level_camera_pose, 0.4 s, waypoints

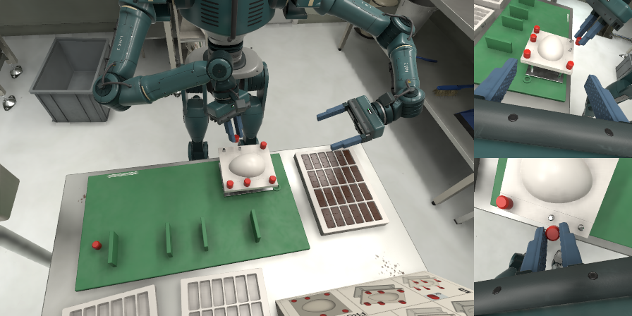R 37 632 501, 24 93 -30, -77 -1 -63, 18. L 278 553 465, -91 38 -19, -21 -2 98, 90. Base. Camera 759, 5 83 55, 100 -6 0
R509658375524593470423499437018 L569638366409538481479498598090 B500500500

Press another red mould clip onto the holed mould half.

R512661372524593470423499437000 B500501500
